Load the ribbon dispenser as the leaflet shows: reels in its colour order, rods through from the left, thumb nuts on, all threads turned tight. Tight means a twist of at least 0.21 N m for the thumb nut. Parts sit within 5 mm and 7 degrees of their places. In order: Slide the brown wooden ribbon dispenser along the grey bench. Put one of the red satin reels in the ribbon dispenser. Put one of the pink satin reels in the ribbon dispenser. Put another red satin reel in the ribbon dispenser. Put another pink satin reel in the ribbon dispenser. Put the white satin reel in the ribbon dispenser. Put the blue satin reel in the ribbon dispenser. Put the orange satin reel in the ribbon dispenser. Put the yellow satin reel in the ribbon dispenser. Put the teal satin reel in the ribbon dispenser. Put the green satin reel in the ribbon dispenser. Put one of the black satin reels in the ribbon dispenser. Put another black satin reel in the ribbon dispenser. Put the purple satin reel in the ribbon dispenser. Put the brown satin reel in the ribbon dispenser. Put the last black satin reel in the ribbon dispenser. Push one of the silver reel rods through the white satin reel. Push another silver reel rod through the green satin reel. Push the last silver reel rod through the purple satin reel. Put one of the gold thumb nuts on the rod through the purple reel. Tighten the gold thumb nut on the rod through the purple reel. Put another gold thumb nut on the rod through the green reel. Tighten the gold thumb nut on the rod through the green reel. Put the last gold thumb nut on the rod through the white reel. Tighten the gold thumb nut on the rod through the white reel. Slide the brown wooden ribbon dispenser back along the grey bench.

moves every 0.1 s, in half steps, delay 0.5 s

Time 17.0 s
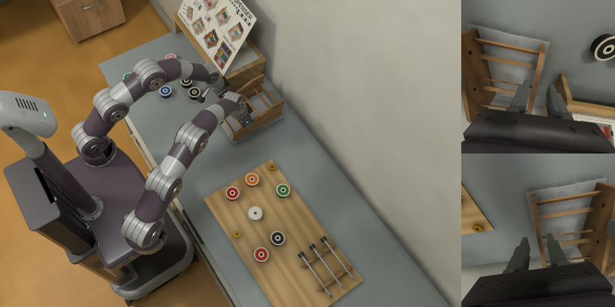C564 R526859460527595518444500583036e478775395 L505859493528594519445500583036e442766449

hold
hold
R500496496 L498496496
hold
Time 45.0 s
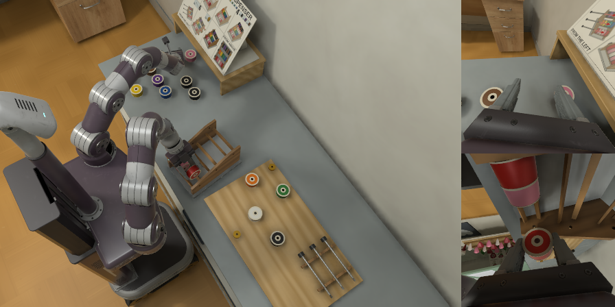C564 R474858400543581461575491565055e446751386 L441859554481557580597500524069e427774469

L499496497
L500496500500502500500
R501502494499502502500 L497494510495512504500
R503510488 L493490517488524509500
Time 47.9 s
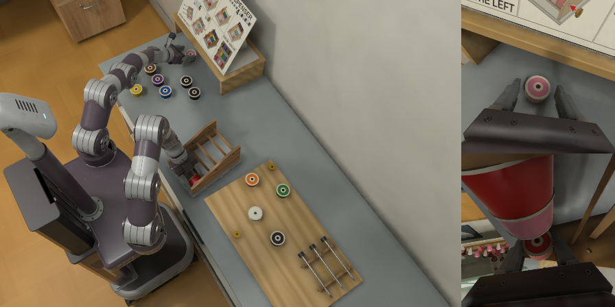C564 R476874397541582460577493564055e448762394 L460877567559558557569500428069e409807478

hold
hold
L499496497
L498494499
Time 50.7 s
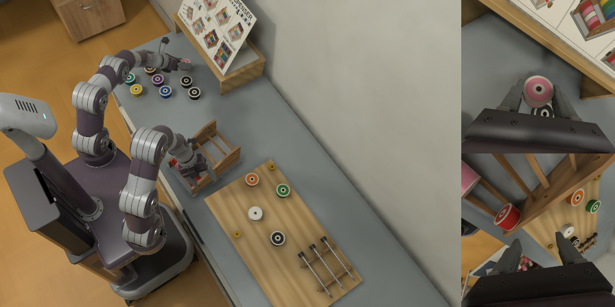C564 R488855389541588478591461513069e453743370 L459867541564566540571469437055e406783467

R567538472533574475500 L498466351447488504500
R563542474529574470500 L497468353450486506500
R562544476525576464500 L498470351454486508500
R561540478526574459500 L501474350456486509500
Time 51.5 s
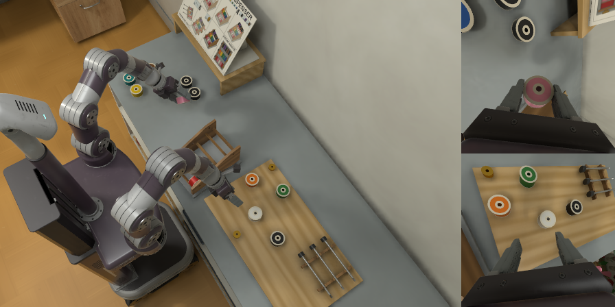C564 R517861376552584483532462413069e465751361 L462853482563578496578437493055e406753447

R529508486514538464500 L514512358459478527500
R517504491508522477500 L517520367462474529500
L519526375466472531500
L519524395472472528500
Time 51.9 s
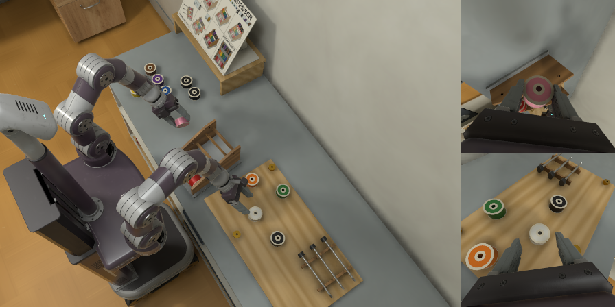C564 R530868371562570465472478407069e472767368 L463849451559578480581445522055e406745434

L513518425481478521500
L507510456489486512500
hold
L500500496497498501500
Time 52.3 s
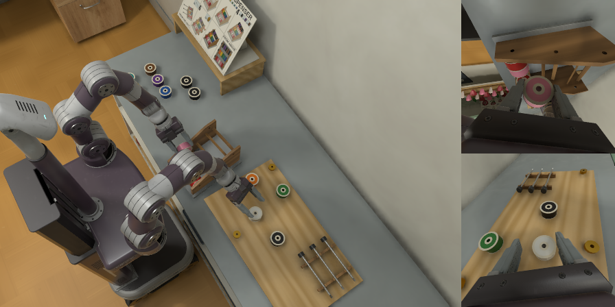C564 R537870369566558452442499419069e475776372 L467852422549580467582469548055e412743426

hold
hold
hold
hold
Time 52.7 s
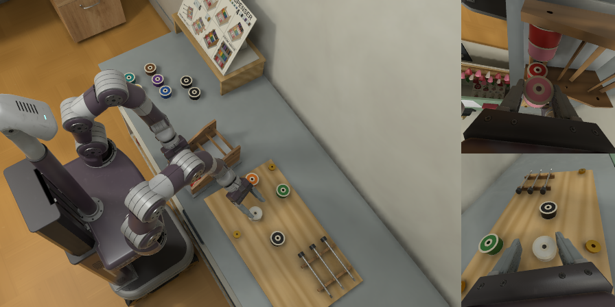C564 R537871369566557452441500419069e475777372 L471856406543582462576490564055e420745420

R497498501 L497500501
hold
hold
hold
R495508493 L500506500
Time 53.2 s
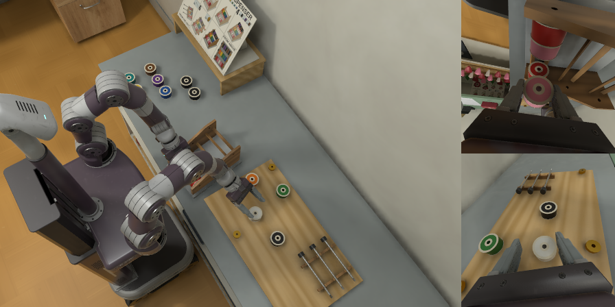C564 R537871369567557452441500419069e475777372 L472856405543582461576491565055e420745420

R493520489 L501516503499500497500
R493534489 L501532503498500496500
R493544492 L501544503498498496500
R497542494 L499554502499498497500
R499534497 L500556500
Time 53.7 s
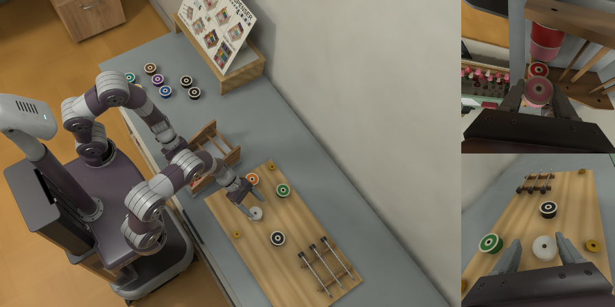C564 R537871369567557452441500419069e475777372 L471856405543582461576491565055e421745421

R497518498 L500544496
L501528494
L502514492
L502506492
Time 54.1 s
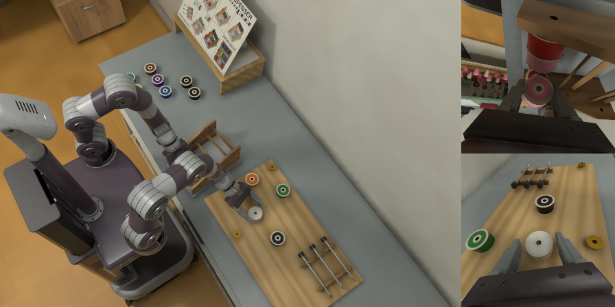C564 R535879367567557452441500419069e477782373 L472864406544580460575491565055e425751423

R500498500 L502502497
hold
hold
L498498499
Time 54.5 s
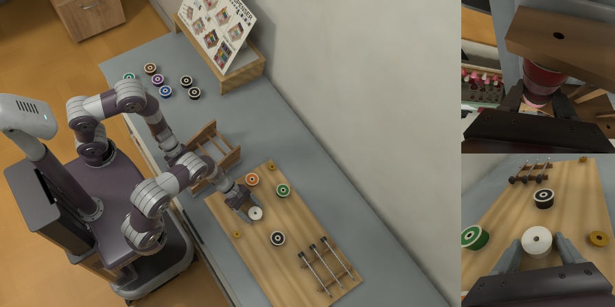C564 R535882366567557452441500419069e478786374 L473873405545580460575490565055e430759424

R498498499500502500477 L498498499500500500510
L498498499500500500509
R498498499500500500500
hold
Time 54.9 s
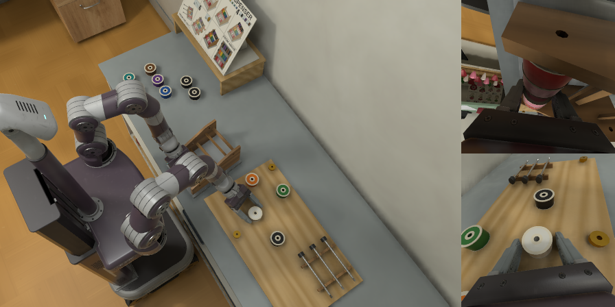C564 R535882366567557452442500419069e478786374 L473874405545580461575490565055e431760423

R498496499 L498496499
R498488499e487498486 L496486500e502498501
R497474501498498499500 L494472503e486474501
R498458503491490495500 L486452513504500500500e461460496
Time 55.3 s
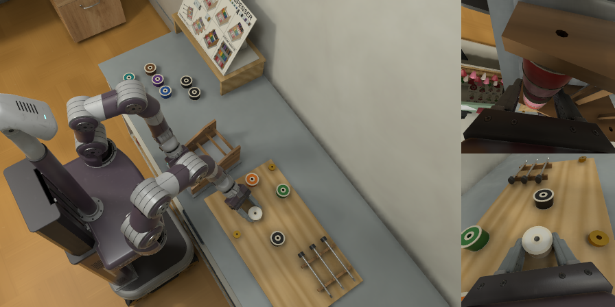C564 R535882366566557452441500419055e478786374 L473874405545580461575490565064e431760423

R498448508482476492500 L478438526512498500505
R495446513465460485500 L467436553522496501500
R494450518450446478500 L457442579535494504500
R492454526438436476500 L450452603547494506500
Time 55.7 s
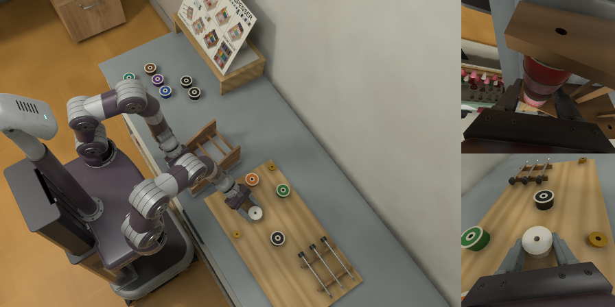C564 R535881366566557452441500419055e477785373 L473872405545580460575490565064e431759423

R489454531431434476500 L445462616554494510500
R484454532426438476500 L441478623556498516500
R482454536424440475500e501516505 L443494624555504520500
R477456540422440476500e508508502 L449514625554514526500
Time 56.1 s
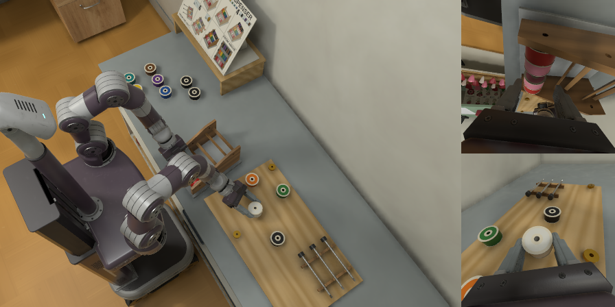C564 R535870368580544459459488409055e472781372 L467860413545584471574483566064e420748422

R473456542423442477500 L458530626554520531500
R467456546424444475500 L464542627552522534500
R461458547425444473500 L470544624550524533500
R458460550426442472500 L473540627550522533500
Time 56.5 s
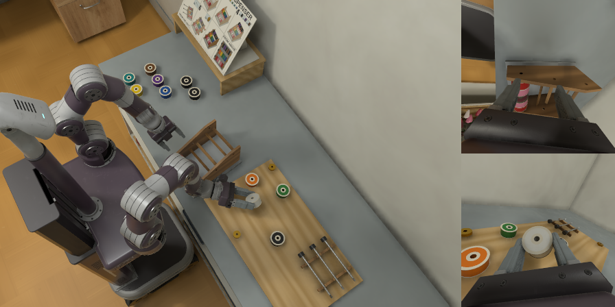C564 R533861375598514486496446416055e468785372 L455853437538593504575467558069e405738420

R453460549430442469500 L475534631552518534500
R449464549434440467500e519460446 L478526635551514532500
R447468548438438464500 L479522633552512530500
R442472545440438461500 L479514629549510528500
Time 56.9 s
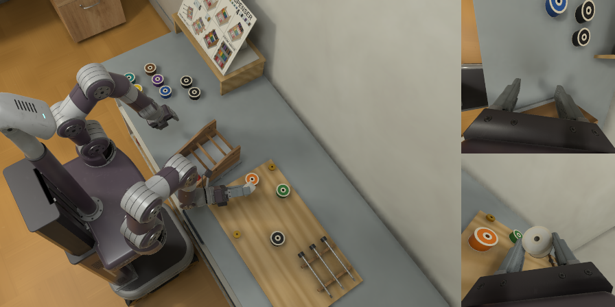C564 R526852384597500524510410458055e470784371 L446860463520592533589469534069e408743425

R438476543442436457500 L481508618545508526500
R435486541444436454500 L483504590535506520500
R433492536445434452500 L488502558524504514500
R432498530447434449500e497452473 L494498527515502506500
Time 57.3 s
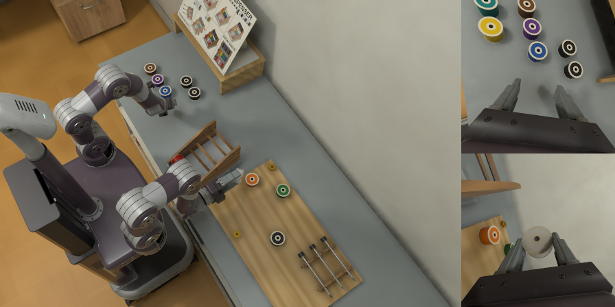C564 R517845395579502561495400509055e473776363 L441867491504579561598484514069e416757435

R433506524448432447500 L498498508
R435514520450430446500
R436520514450430446500
R437522510453428445500
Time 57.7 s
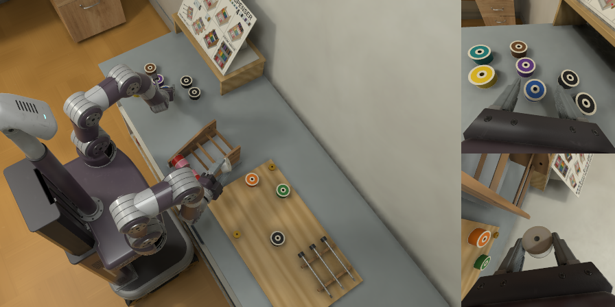C564 R504841404548512587455418536055e474766352 L436870513495561579600499507069e421770445

R437528505455426446500
R440532500457424450500
R444534498460424454500
R449534496462424457500
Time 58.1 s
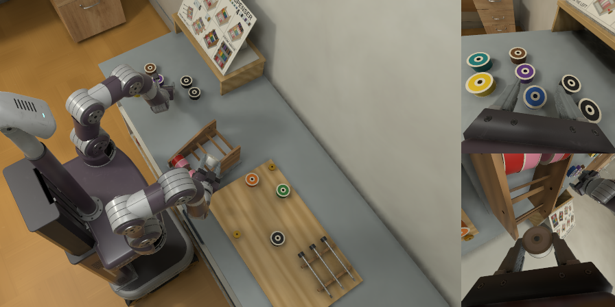C564 R490843409512533594414456526055e472757348 L436870515494557582600500507069e422773448

R455532495468428463500
R466524494476444474500
R477514496484462484500
R489506496493480492500
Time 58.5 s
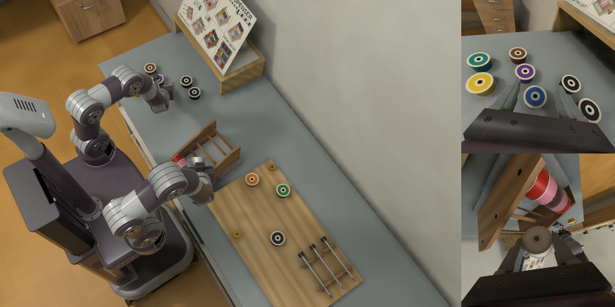C564 R477849410483561577402495482055e466750349 L436870515495557582600500506069e422773448

R495500497
hold
hold
R496500500499502502500 L499512502
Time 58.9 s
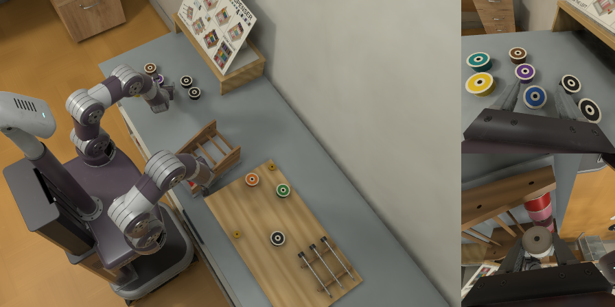C564 R468855409469580551421508440055e464747356 L436870515495557582600500506069e422773448

R492504502501502503500 L499528502
R491508504501502503500 L497542501
R492512502501500503500 L500548500
R493518500501500503500 L498544499
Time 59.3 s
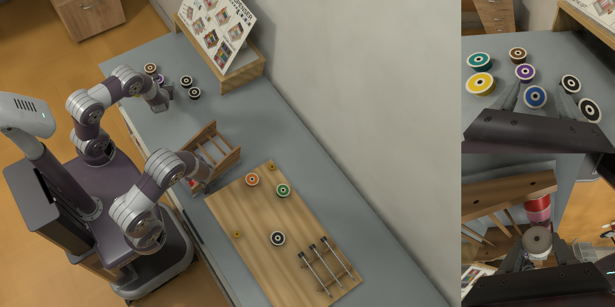C564 R467856409468582548424509435055e464747358 L436870515495557582600500506069e422773448

R497524498 L499532497
R498534499 L499514497
R498542499
R498542499
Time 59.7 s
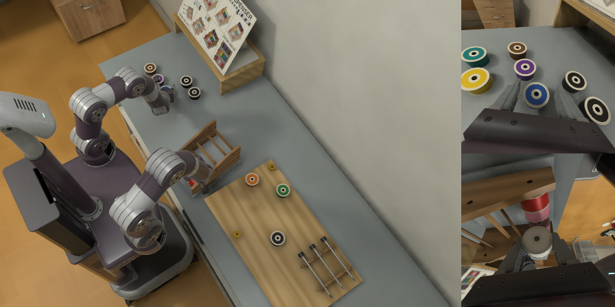C564 R466857410467581548424507436055e464748359 L436877516494557582600500507069e423777450

R498540499
R498530499
R498518499
R498508499500500500500
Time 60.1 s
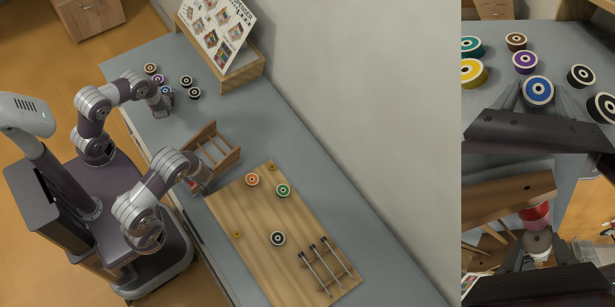C564 R465864410466581549424507436055e467752361 L436883515494557582600500507069e425784451

hold
hold
hold
R498500499500500500510 L498500499500500500477
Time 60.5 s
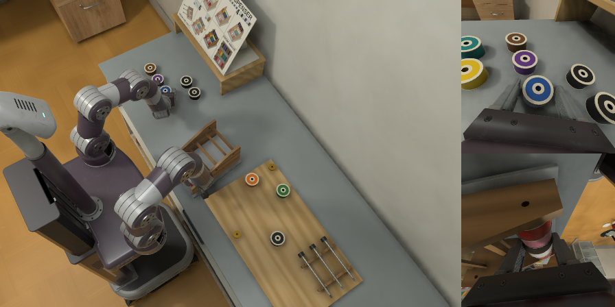C564 R465871410467581549423507436055e470759365 L436883515495557582600500506069e425784451

R498500499500500500509
hold
R499498497
R500490496 L499492497
R500478496 L499480497
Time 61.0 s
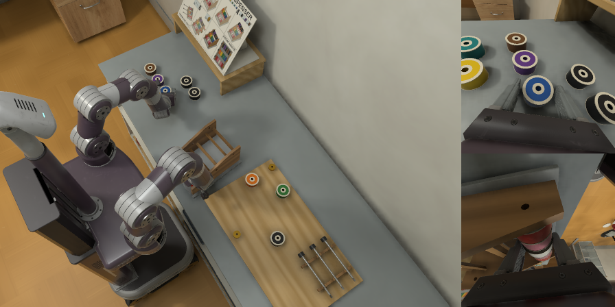C564 R465872410467581549423507436055e470759365 L436883515495557582600500506069e425784451

R508458493500498496500 L502464489497500498500
R521438491502496489500 L504448472491502495500
R545426494503490474505 L510438446484504488500
R573424501503484455500 L516436417473506482500
